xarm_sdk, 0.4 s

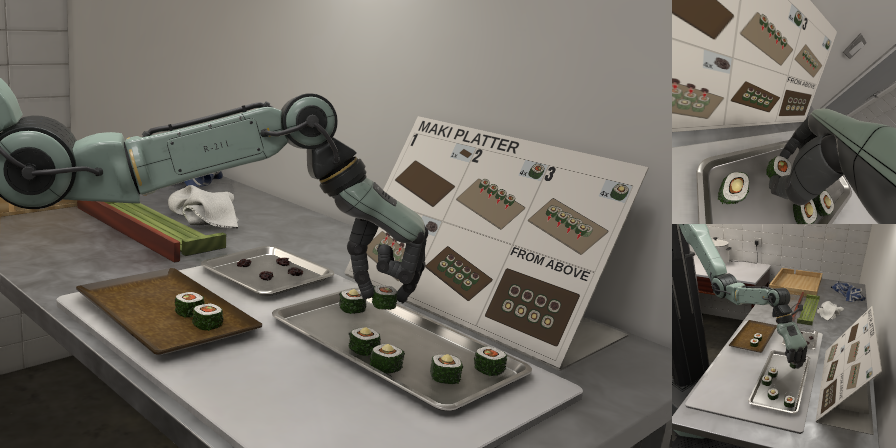R 769 -86 70, 0 0 -100, 91 -41 0, 16, tips 20 31 148, 20 79 150, 9 53 82, -13 49 74. Base. Camera 352 -1022 473, 32 90 -29, 95 -32 7
arm.set_servo_cartesian([769.2, -85.6, 69.9, 180.0, 0.0, 65.8])
arm.set_gripper_position(117)
arm.move_thumb(19.8, 31.0, 148.4)
arm.move_index(20.3, 79.4, 149.8)
arm.move_middle(8.6, 52.6, 82.4)
arm.move_ring(-13.2, 49.5, 73.8)
base.move(0.0, 0.0, 0.0)

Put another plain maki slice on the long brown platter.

arm.set_servo_cartesian([683.6, -50.1, 91.7, 180.1, 0.1, 76.2])
arm.set_gripper_position(10)
arm.move_thumb(19.7, 34.2, 147.7)
arm.move_index(20.7, 76.6, 149.8)
arm.move_middle(8.5, 52.6, 82.3)
arm.move_ring(-13.2, 49.0, 74.5)
base.move(-0.1, 0.0, 0.0)
